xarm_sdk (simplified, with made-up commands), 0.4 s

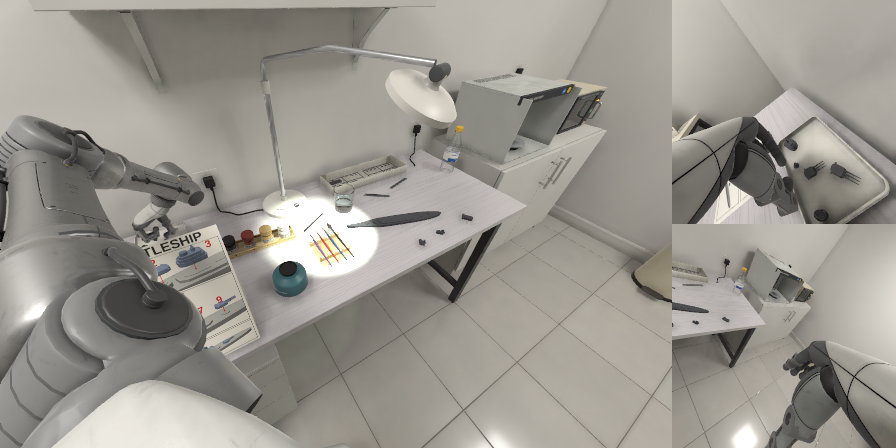R 603 -301 357, 0 0 -100, 100 0 0, 104, tips 9 -10 133, 25 112 135, 7 113 135, -11 113 131. L 286 863 43, 0 0 -100, 89 -45 0, 8, tips 17 -34 122, 19 -68 123, 7 -47 80, -11 -43 71. Base. Head 34 41. Camera 124 49 629, 62 42 -66, 57 -82 0
right.set_servo_cartesian([602.7, -301.0, 356.8, -179.9, 0.0, 90.0])
right.set_gripper_position(850)
right.move_thumb(8.8, -10.0, 133.1)
right.move_index(24.9, 112.2, 134.9)
right.move_middle(6.5, 112.7, 135.3)
right.move_ring(-11.4, 113.1, 131.3)
left.set_servo_cartesian([286.0, 862.8, 42.5, -180.0, 0.1, 63.3])
left.set_gripper_position(62)
left.move_thumb(16.9, -33.8, 122.2)
left.move_index(18.5, -67.8, 123.5)
left.move_middle(6.9, -47.3, 79.7)
left.move_ring(-10.9, -43.5, 70.9)
base.move(0.0, 0.0, 0.0)
head.move(34.5, 41.2)

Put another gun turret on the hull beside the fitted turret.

right.set_servo_cartesian([602.8, -300.9, 356.7, -179.9, 0.0, 90.0])
left.set_servo_cartesian([295.2, 881.5, 24.4, -180.0, 0.1, 63.3])
left.set_gripper_position(61)
left.move_thumb(17.4, -34.4, 122.2)
left.move_index(18.5, -67.6, 123.4)
left.move_middle(6.9, -47.4, 79.9)
left.move_ring(-10.9, -43.6, 70.8)
